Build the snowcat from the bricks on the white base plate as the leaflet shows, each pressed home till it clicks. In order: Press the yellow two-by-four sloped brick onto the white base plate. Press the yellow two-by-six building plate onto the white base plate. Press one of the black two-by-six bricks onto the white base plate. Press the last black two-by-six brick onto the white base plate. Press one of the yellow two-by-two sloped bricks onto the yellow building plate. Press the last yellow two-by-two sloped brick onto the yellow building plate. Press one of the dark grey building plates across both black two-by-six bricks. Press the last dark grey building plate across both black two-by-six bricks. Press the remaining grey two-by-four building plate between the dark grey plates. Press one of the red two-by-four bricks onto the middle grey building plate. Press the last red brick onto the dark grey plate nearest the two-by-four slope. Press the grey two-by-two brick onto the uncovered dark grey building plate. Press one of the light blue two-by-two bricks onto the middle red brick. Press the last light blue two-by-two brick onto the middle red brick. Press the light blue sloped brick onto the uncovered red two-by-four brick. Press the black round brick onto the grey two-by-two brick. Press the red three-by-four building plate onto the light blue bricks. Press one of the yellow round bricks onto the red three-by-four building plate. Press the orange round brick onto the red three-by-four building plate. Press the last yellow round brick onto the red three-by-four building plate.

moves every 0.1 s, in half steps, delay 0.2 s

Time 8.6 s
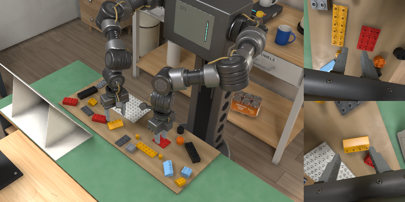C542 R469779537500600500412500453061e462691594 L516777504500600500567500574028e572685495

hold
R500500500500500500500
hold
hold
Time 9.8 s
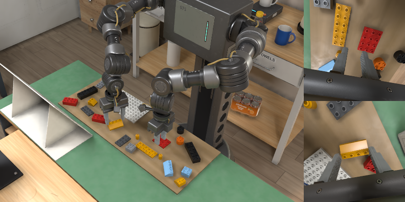C542 R468784536500600500411500455061e463694593 L516778504500600500565500576028e572685495

R500504500
hold
R500500500500500500460
R500500500500498500460
R500500500500500500460
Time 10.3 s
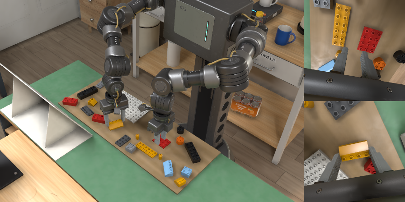C542 R468785536500600500411500455061e463695593 L516778504500600500565500576028e572685495

R500502500500500500460
R500502500500500500490
R500502500500500500490
R500502500500500500490
hold
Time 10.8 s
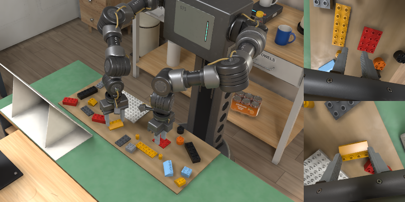C542 R468785536500600500411500455057e463695593 L516778504500600500565500576028e572685495

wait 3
R500492500
R500482500
R498468500
R499462504500504500500
R500458512500518500500e490460512
R500462524500538500500e480452522
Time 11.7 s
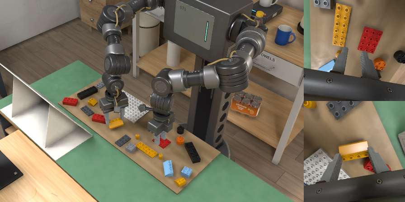C542 R468781536500600500411500455057e462692594 L516778504500600500565500576028e572685495

R499474541500562500500e465462533
R497484551500580500500e458474538
R498492555500588498500e454488541
R498494555500588498500e460482540
